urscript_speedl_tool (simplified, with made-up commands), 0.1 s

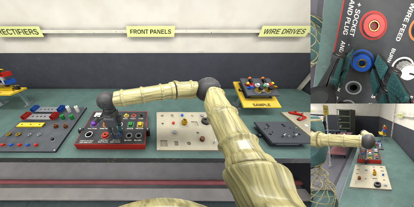R -227 563 451, 0 100 0, 1 0 100, 44. Base. Head -12 38. Camera 1441, 0 61 79, 100 0 0

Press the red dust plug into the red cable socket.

speedl(in_tool([-0.103, 0.032, -0.101, 0.00, 0.00, 0.00]), a=5)
rq_move(156)
set_base([0.000, 0.000, 0.00])
set_head([0.00, 0.00])
